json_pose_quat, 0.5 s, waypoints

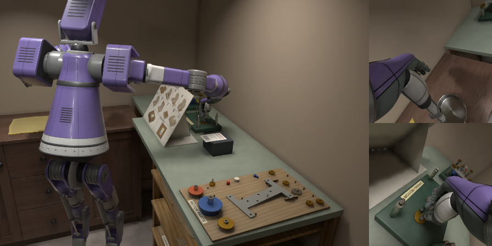R 445 -521 80, 4 4 -100, 76 65 6, 5, tips 15 37 124, 23 58 125, 6 56 125, -10 43 56. L 495 176 245, 0 0 -100, -100 0 0, 96, tips 15 12 123, 21 -106 124, 4 -106 125, -13 -107 122. Base. Camera -1182 -595 725, 91 11 -39, 13 -99 4
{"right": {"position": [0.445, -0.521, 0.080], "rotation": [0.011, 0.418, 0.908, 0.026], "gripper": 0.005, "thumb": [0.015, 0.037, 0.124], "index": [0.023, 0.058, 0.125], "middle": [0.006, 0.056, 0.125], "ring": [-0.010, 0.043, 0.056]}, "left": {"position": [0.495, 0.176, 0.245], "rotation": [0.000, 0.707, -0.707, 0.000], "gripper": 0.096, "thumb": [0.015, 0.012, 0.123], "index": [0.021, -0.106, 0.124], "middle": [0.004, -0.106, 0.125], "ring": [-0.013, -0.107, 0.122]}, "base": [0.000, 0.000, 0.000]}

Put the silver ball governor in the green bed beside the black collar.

{"right": {"position": [0.445, -0.521, 0.079], "rotation": [0.012, 0.421, 0.907, 0.027], "gripper": 0.000, "thumb": [0.017, 0.056, 0.117], "index": [0.021, 0.047, 0.121], "middle": [0.006, 0.048, 0.121], "ring": [-0.010, 0.042, 0.056]}, "left": {"position": [0.496, 0.175, 0.245]}, "base": [0.001, 0.000, 0.000]}
